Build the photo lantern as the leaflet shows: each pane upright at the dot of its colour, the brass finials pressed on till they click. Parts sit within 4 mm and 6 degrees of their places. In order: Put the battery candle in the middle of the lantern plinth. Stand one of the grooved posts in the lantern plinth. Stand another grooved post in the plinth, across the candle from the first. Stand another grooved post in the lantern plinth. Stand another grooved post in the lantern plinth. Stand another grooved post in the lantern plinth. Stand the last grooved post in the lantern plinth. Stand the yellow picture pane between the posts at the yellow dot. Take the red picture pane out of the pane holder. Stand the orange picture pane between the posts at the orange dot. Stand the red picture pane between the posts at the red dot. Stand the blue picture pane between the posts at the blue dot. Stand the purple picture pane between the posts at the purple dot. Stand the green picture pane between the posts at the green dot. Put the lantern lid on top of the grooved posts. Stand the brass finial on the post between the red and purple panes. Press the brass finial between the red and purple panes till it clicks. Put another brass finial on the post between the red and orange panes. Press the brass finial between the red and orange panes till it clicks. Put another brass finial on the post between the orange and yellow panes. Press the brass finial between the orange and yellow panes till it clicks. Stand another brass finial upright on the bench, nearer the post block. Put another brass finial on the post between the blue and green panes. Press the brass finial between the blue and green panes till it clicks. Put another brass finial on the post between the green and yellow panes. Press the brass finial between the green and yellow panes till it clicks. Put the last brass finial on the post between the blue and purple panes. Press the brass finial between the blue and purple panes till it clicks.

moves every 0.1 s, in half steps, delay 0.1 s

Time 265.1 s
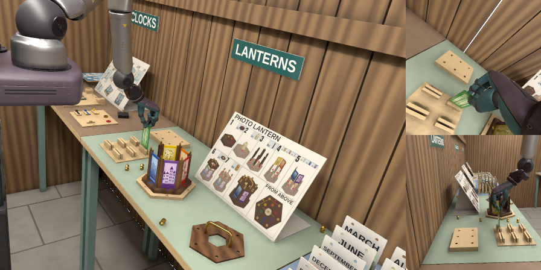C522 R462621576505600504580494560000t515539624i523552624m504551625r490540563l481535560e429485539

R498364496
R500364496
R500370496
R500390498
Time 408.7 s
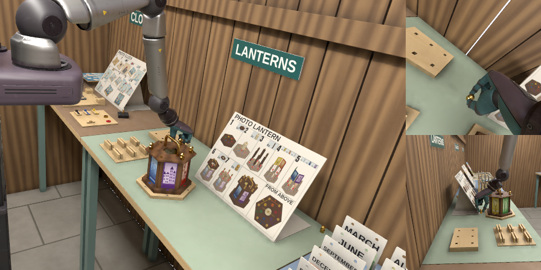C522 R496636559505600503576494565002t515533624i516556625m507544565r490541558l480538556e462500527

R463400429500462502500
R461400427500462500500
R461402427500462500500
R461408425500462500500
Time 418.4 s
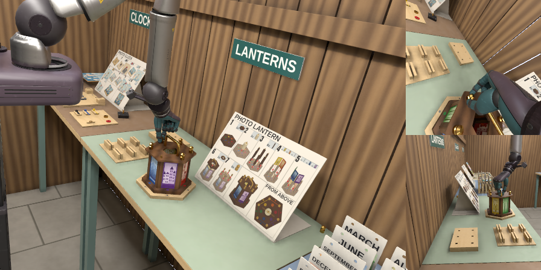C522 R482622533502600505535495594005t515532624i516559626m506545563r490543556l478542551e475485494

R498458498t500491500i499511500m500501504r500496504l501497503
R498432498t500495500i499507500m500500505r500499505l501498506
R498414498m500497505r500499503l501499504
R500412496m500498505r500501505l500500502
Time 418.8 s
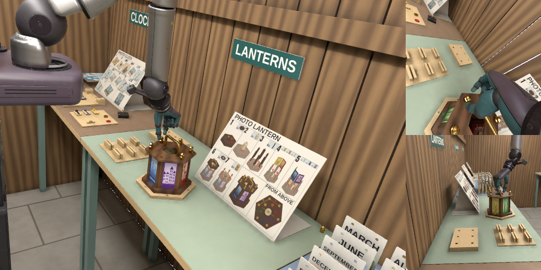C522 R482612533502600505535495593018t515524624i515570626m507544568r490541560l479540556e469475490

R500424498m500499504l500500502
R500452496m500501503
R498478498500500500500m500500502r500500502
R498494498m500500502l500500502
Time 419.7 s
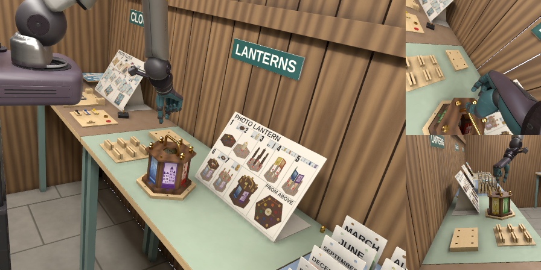C522 R482602533502600505535495593017t515524624i515570626m507543574r490540566l478540559e463467485

B503483500
B504473499
B505464499
R501498494 B506456499
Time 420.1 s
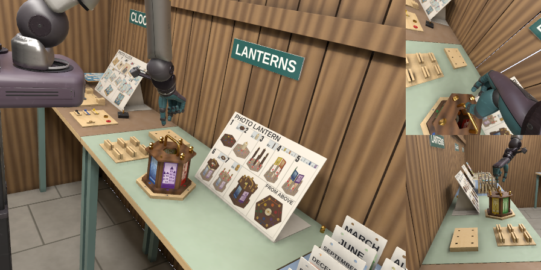C522 R487603526502600505535495593017t515524624i515570626m507543574r490540566l479539560e470467475

B507450500
B508444499
B508439499
B509436499
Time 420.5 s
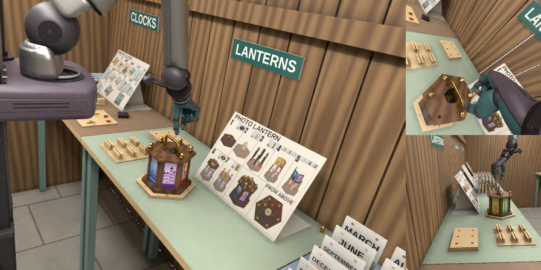C522 R501602507502600505536495593017t515524624i515570626m507543574r490540566l479539560e485467456

B509433499
B510432499
B510432499
B509434499
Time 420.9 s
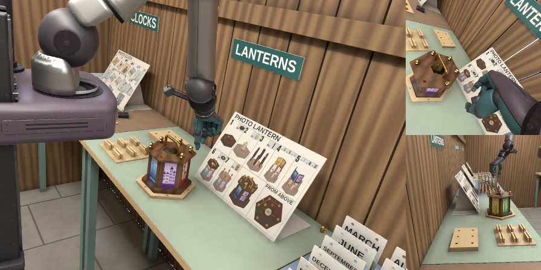C522 R519602483502600505536495593017t515524624i515570626m507543574r490540566l479539560e503467432

B508437499
B508440499
B508445499
B507452499
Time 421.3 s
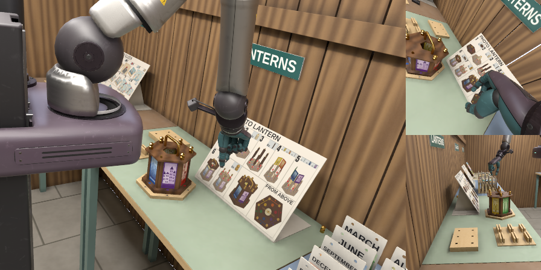C522 R538602458502600505536495593017t515524624i515570626m507543574r490540566l479539560e519467411

B506459499
B505467499
B503475500
B502484500
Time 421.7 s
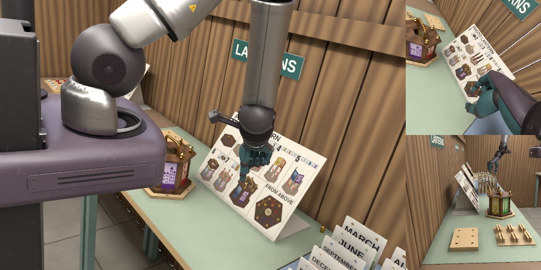C522 R548602445502600505536495593017t515524624i515570626m507543574r490540566l479539560e528467398

hold
hold
hold
hold
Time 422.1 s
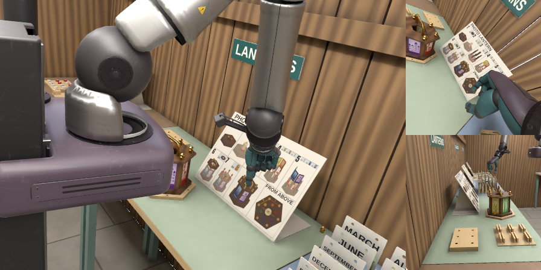C522 R548602445502600505536495593017t515524624i515570626m507543574r490540566l479539560e529467397

hold
hold
hold
hold
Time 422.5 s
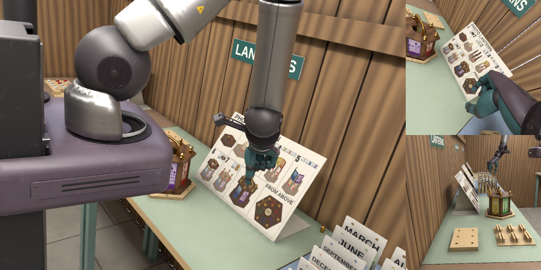C522 R548602445502600505536495593017t515524624i515570626m507543574r490540566l479539560e529467397

hold
R498506498e500508500
R498522498e500524500
R498540498e502542502
R500556498e507556505
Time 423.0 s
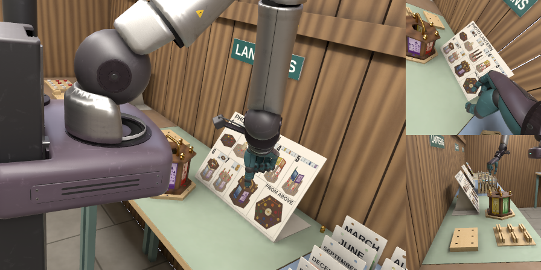C522 R548606445502600505536495593017t515524624i515570626m507543574r490540566l479539560e529470397

R500560498e507560505
R500560498e506560503
R498554498e502556502
R498550498e500552500
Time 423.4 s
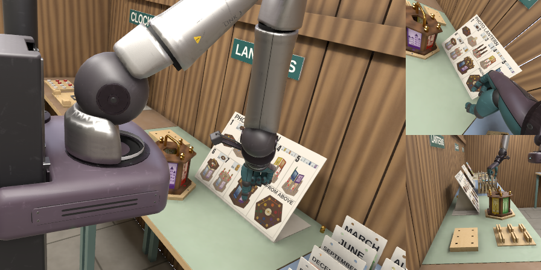C522 R548616445502600505536495593017t515524624i515570626m507543574r490540566l479539560e530481398

R498542498e496546496
R498530498e491534493
hold
hold
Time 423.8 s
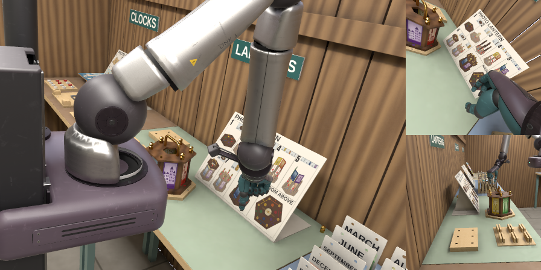C522 R548622445502600505536495593017t515524624i515570626m507543574r490540566l479539560e529487397

hold
hold
R519492484500498496500
R541482470497496494500
R573470461497492492500
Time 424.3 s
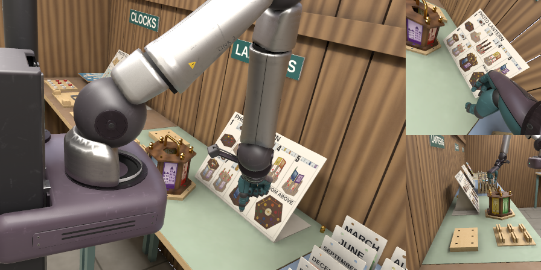C522 R550622444503600504536495593017t515524624i515570626m507543574r490540566l479539560e529486395

R595466461497490490500
R614466469497486490500e511504443
R623470485497484490500
R627476502497482490500
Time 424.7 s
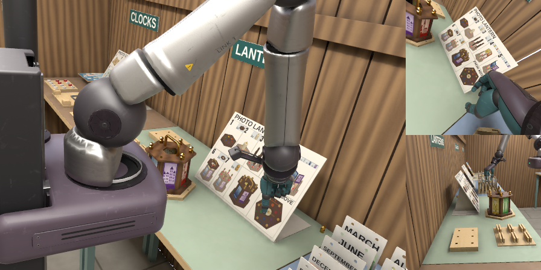C522 R567616438508600503529494595017t515524624i515570626m507543574r490540566l479539560e531486385

R626482518497482490500
R622490533497480490500
R618496543497480490500
R615504552499478486500
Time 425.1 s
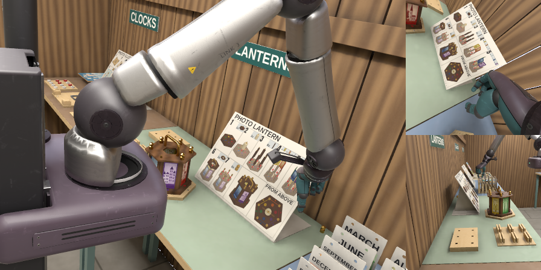C522 R589614442513599503518495598017t515524624i515570626m507543574r490540566l479539560e535493393

R612512558499478484500e544572546
R604522563498478480500
R596528563500478478500
R576530557500482478500
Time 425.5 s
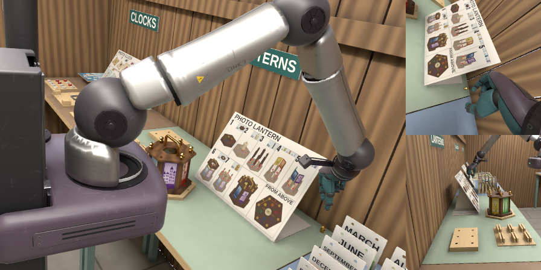C522 R611617453523597504502495600017t515524624i515570626m507543574r490540566l479539560e543506401

R554526543500486482500
R528516525501492488500
hold
R502500502
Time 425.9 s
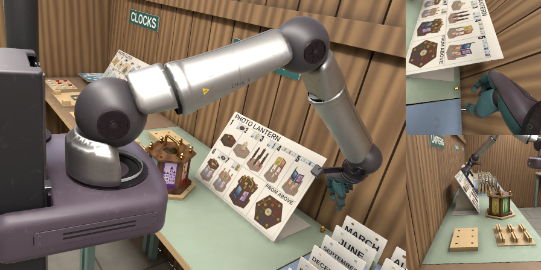C522 R619620459530595506495495600017t515524624i515570626m507543574r490540566l479539560e546513404

hold
hold
R511512511501496494500
R522524522501492488500
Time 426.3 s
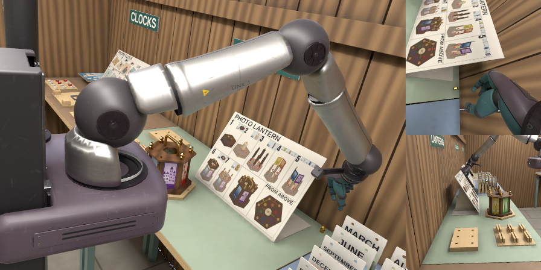C522 R619621460531595506495495600017t515524624i515570626m507543574r490540566l479539560e546514404

R529538533502488480500
R532546539504486476500
R528552540503484472500e525570492
R521556536505486471500
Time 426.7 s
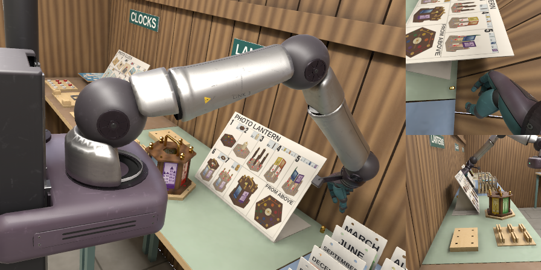C522 R625628467543590511486495599017t515524624i515570626m507543574r490540566l479539560e550524405

R513560533505486469500
R505564532507488471500
R495570531507488471500
R489572531508488473500
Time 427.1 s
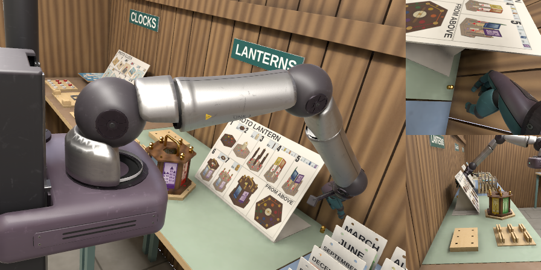C522 R627638472555582517479495598017t515524624i515570626m507543574r490540566l479539560e554537401

R485566530504490480500
R484550526503492486500
R488530517
hold
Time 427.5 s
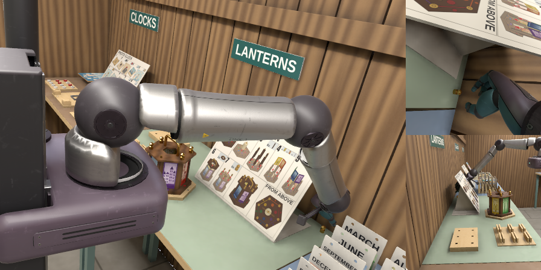C522 R625649478563575522472495596017t515524624i515570626m507543574r490540566l479539560e555548399

hold
hold
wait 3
R498498500
Re502506498
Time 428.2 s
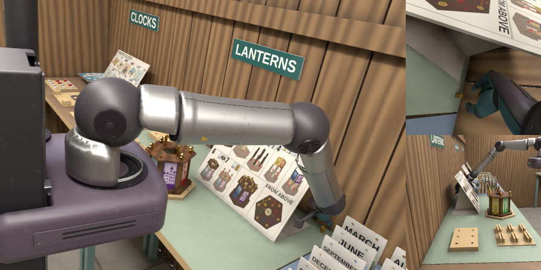C522 R625649478563574522472495596017t515524624i515570626m507543574r490540566l479539560e555549399

hold
hold
R498496498
hold
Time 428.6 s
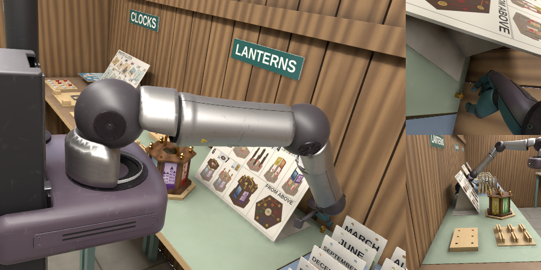C522 R625649478563574522472495596017t515524624i515570626m507543574r490540566l479539560e555549398

hold
R498514498502498500500
R496530498
R496542498
R496540498
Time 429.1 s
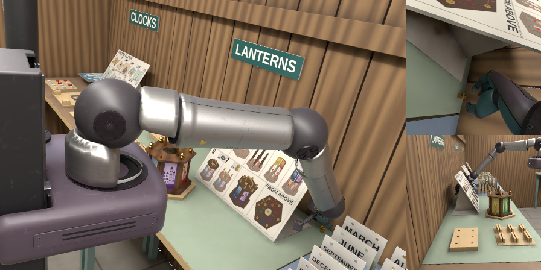C522 R625654479563574523471494596017t515524624i515570626m507543574r490540566l479539560e555553399

R498526498
hold
hold
hold
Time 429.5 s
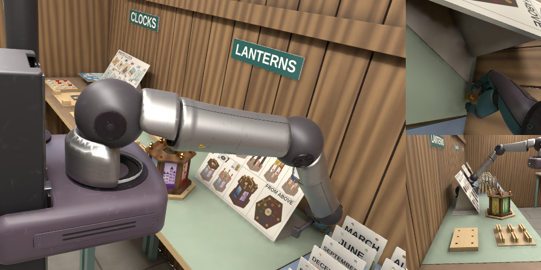C522 R625657478563574523471494596017t515524624i515570626m507543574r490540566l479539560e555556400

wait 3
R498502498t500505500i500494500
R498504498
Rt500505500i500494500
R498500498t500504500i501494500
Rt500504500i501494500
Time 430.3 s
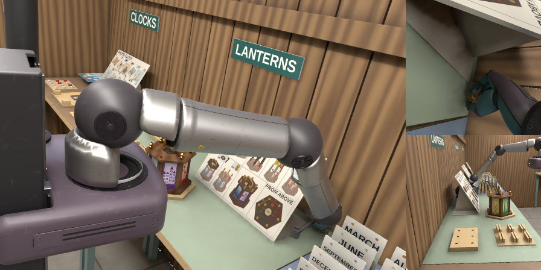C522 R625658478563574523471494596009t515529624i515564626m507543574r490540566l479539560e555557400

Rt500504500i501494500
R498498498t500504500i500494500
Rt500502499i500497499
Rt501506498i501493497m500500499r500500499l500500499
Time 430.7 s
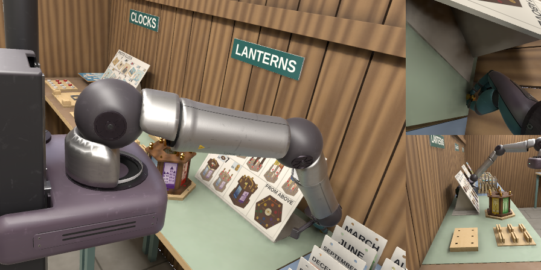C522 R625658478563574523471494596004t515532625i516559626m507543574r490540566l479539560e555557400

Rt501511496i502488495m500500497r500500497l500500497
Rt501513496i502488495l501500497
Ri502488496m500500497r500500497
Rm500500497r500500497l501501497
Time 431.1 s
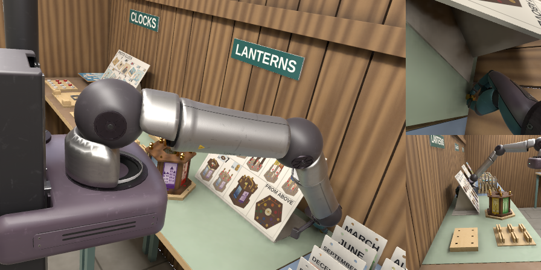C522 R625658478563574523471494596002t515533624i516557625m507543571r490540563l479539557e555557400

Rm500500497
Rt502511497i502490497m500500497r500500497l500500498
Rt502512496i502489496m500500497r500500497l500500498
Rl501499501
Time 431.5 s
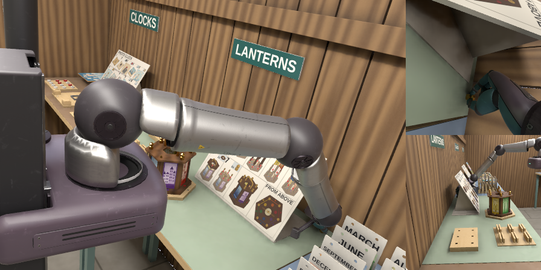C522 R625658478563574524471494596002t515533624i516557625m507543568r490540560l479539554e555557400

hold
hold
Rl501499502
hold
hold
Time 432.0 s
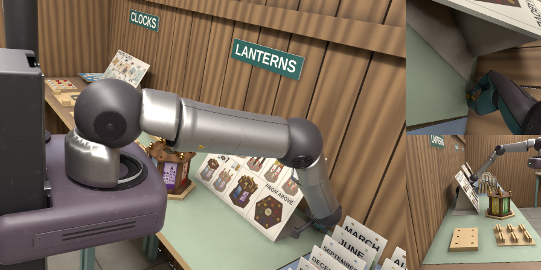C522 R625658478563574524471494596002t515534624i516556625m507543566r491540559l480538556e555557400

hold
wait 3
R498484498
R498468498
R500456498
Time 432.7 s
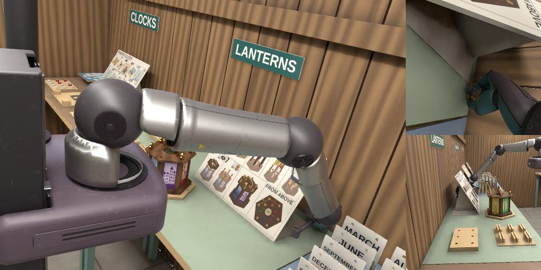C522 R625656478563574523471494596002t515534624i516556625m507543566r491540559l480538556e555555399

R498458498
R498472498
R498484498
hold
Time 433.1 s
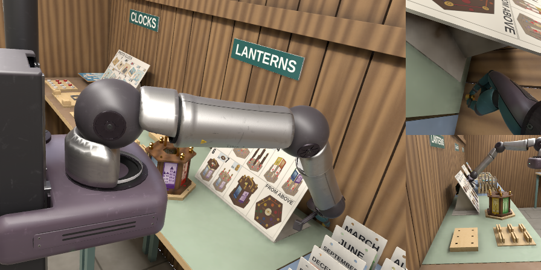C522 R625650478563574523471494596002t515533624i516556625m507543566r491540559l480538556e555550398

hold
hold
R504486498498492504500
R506472495497486510500
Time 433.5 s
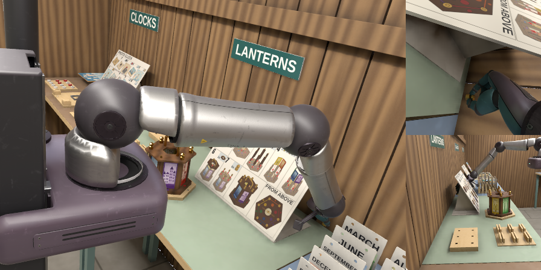C522 R625650478561575525469494595002t515533624i516556625m507543566r491540559l480538556e555549399

R509452487494480517500
R506438477492480521500
R501426464488482523500e492450517
R492420453488484525500
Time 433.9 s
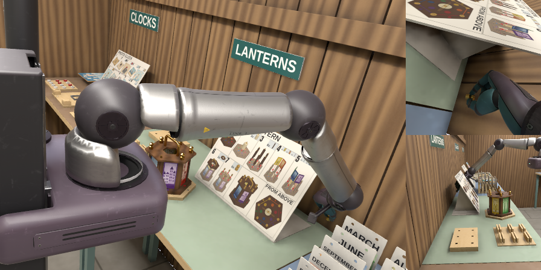C522 R626641475551582527460494591002t515533624i516556625m507543566r491540559l480538556e553542405

R481418446488490523500
R470422440490496521500
R456424438490502521500
R442426435492508519500
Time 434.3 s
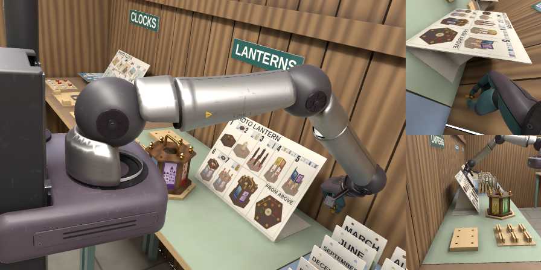C522 R620626464537590523458495590002t515533624i516556625m507543566r491540559l480538556e552528403

R422430435492512519500
R406436438494516517500e457382466
R389444446495520513500e448384461
R379454455497522510500e444392459
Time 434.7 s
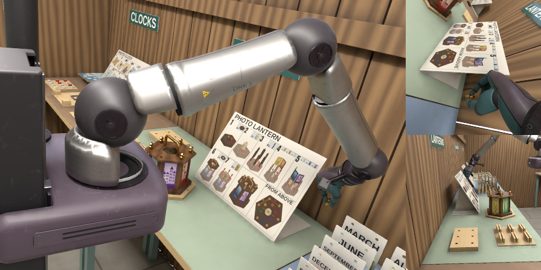C522 R604616454531594516468495594002t515533624i516556625m507543566r491540559l480538556e545507397

R369464470499524506500e440402461
R366472480498524504500e444416461
R363480493500522502500e450430456
R365484500500520500500e459448450
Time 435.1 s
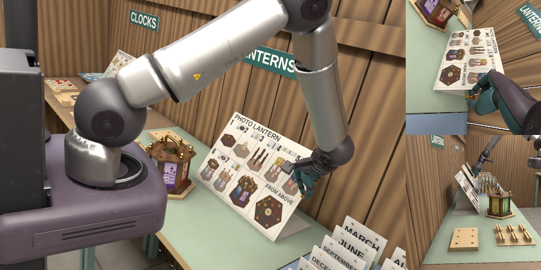C522 R581611451532594512481494598002t515533624i516556625m507543566r491540559l480538556e535491389

R380490507500516498500e475470444
R397494512500512498500
R409498512498510498500e480480498
R405500519500510496500e458464564
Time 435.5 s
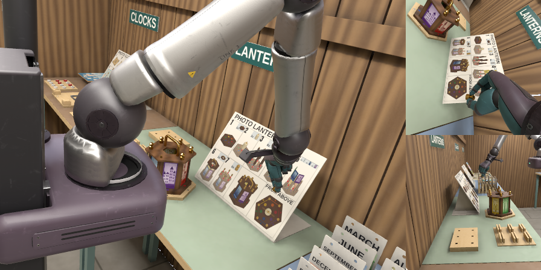C522 R565610453533594509488494599002t515533624i516556625m507543566r491540559l480538556e531487382

R396500528499510494500e436456610
R389500536501512490500e421460628
R383500543501512488500e413470629
R380500547501512486500e409480627
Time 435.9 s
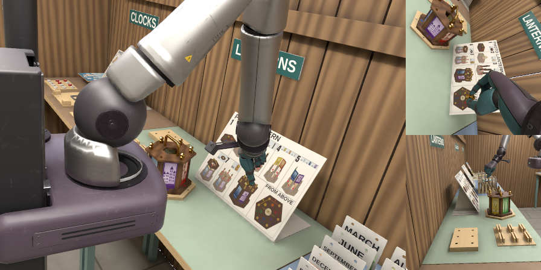C522 R547610459538592508494494600002t515533624i516556625m507543566r491540559l480538556e519480402

R378500553501512484500e405490621
R379502559499510484500
R382504565499508484500
R384506569501506484500
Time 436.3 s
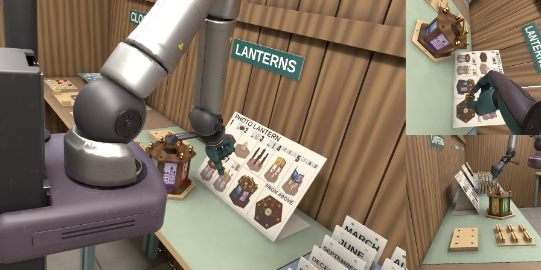C522 R526611470546588505499495600002t515533624i516556625m507543566r491540559l480538556e502479422

R384506573500506482500
R387506577500504482500
R387506581500504482500
R391508582500502482500
